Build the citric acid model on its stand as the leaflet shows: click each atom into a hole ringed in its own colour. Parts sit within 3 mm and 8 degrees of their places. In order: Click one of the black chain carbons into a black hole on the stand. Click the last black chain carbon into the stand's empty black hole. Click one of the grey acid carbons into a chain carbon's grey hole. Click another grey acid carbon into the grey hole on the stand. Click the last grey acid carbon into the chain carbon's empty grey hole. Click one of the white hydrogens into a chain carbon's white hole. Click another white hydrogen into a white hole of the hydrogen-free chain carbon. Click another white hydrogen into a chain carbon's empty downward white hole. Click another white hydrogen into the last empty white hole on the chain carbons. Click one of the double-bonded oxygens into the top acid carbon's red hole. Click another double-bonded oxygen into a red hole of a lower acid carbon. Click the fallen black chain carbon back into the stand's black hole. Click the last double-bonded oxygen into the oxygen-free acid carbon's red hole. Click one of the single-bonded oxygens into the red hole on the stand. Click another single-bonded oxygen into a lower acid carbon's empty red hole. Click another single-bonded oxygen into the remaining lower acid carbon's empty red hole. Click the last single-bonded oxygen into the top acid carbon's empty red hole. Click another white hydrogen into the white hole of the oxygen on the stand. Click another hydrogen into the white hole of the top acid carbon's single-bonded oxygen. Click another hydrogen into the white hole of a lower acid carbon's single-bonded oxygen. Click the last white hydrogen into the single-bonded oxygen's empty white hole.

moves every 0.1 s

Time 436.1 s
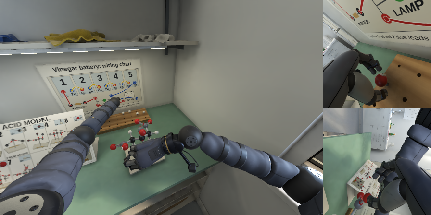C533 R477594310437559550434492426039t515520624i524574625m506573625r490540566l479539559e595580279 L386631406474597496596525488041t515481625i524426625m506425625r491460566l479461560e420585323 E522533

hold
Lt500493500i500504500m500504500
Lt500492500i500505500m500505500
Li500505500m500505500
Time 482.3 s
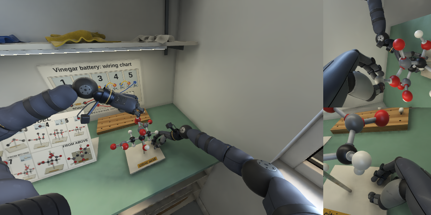C533 R490638356436568464464515592022t515528624i524565625m506565625r490541566l478539560e573585287 L470576353517581556403505523012t515467624i524441625m505439625r490457556l478459551e377555290 E522533

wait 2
L500501504t502490497i499504499m500506498
Rm497518506 L500502504t499500500i500501500m500501500
L499502504t500502500i500499500m500499500
Lt500502500i500497500m500497500
Lt500503500i500496500m500496500
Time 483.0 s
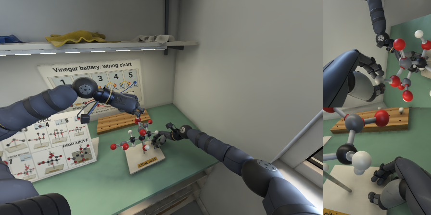C533 R490638356437568464464515592022t515528624i524565625m506565625r490541566l478539560e573585287 L470576353517581557403505523016t515469624i525439626m505437625r490457556l478459551e377555290 E522533

Lt500506500i500492500m500493500r500501502l500501501
Li499491500m500495500r500500504l501502505
Li499495500m501497500r500501504l501501504
hold
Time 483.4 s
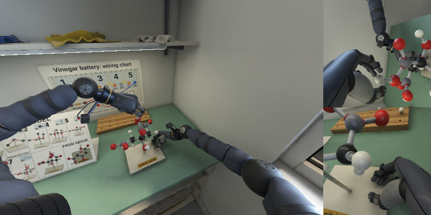C533 R490638356437568464464515592022t515528624i524565625m506565625r490541566l478539560e573585287 L470576353517581557403505523029t515475624i524430626m506431625r490458560l479460554e377555290 E522533

L499497500r500503504l500500503
L497489494r500502504l500500503
L497485496499497499500r500501504
L499485503497493497500t500502501i500499500m500499500r500500502l500500502
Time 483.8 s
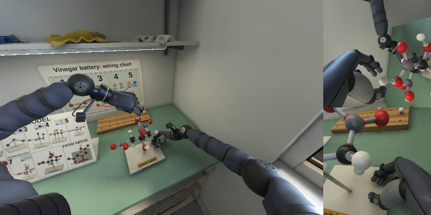C533 R490638356437568464464515592022t515528624i524565625m506565625r490541566l478539560e573585287 L469571350517581557402505521029t515475624i524431625m506431625r490460564l478460558e376555289 E522533

L502491520494487495500r500500502
L504499539492480493500m500499500
L503511553490476493500l501500501e512484519
L500521561490474493500e514483521
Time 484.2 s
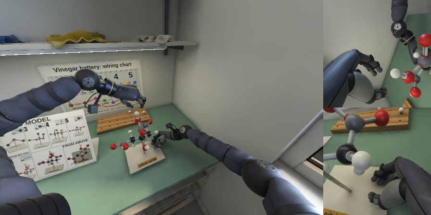C533 R490638356437568464464515592022t515528624i524565625m506565625r490541566l478539560e573585287 L470570363510586551401515494032t515477625i524430626m506429625r490460566l478460559e380551295 E522533

L496527563491473493500e517485523
L495532563492474493500e519488524
L494534562493475493500
L494536561493475493500
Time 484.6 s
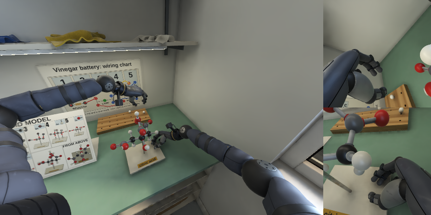C533 R490638356437568464464515592022t515528624i524565625m506565625r490541566l478539560e573585287 L468582388501591541413522455032t515477625i524430626m506429625r490460566l479460559e388545305 E522533

L494538560493475493500
L493539559494475493500
Rm496518506 L493541558495475492500
L493543557496475492500e539508530
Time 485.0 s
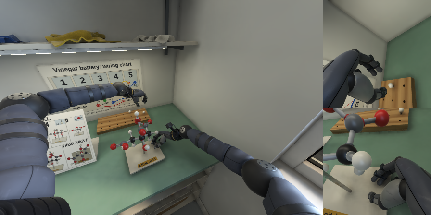C533 R490638356437568464464515592022t515528624i524565625m506565625r490541566l478539560e573585287 L465597412498595532439524425032t515477625i524430626m506429625r490460566l479460559e402545318 E522533

L494543553497475493500e542510528
L494541548498476494500
L495538540499479494500
L495534532500482495500
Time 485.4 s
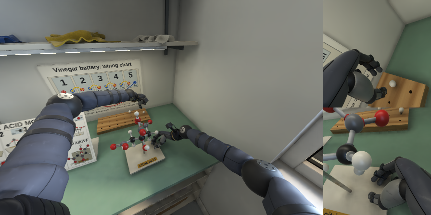C533 R490638356437568464464515592022t515528624i524565625m506565625r490541566l478539560e573585287 L463612429498596527467525409032t515477625i524430626m506429625r490460566l479460559e419552329 E522533

L496529524500485496500
L497523517500488497500
L498516511500493498500
hold
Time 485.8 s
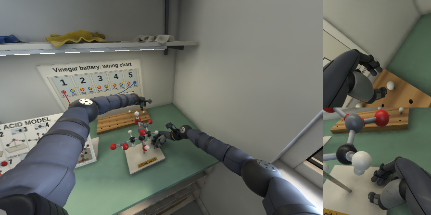C533 R490638356437568464464515592022t515528624i524565625m506565625r490541566l478539560e573585287 L462622437499596527488526404032t515477625i524430626m506429625r490460566l479460559e428559332 E522533

hold
hold
Rm497518506
hold
L500504502
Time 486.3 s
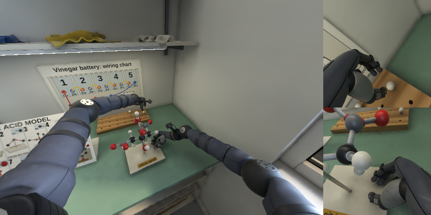C533 R490638356437568464464515592022t515528624i524565625m506565625r490541566l478539560e573585287 L462623438499596527488527404032t515477625i524430626m506429625r490460566l479460559e429559332 E522533

hold
L500504502
hold
hold
L499504503
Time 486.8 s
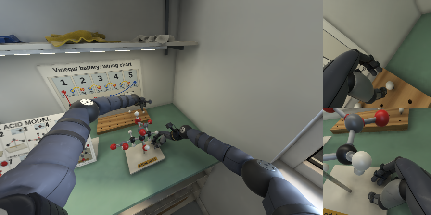C533 R490638356437568464464515592022t515528624i524565625m506565625r490541566l478539560e573585287 L463623437499596527488527404032t515477625i524430626m506429625r490460566l479460559e429559332 E522533

L499512504499499501500
L500520505
L500523505499500500500
L500520506
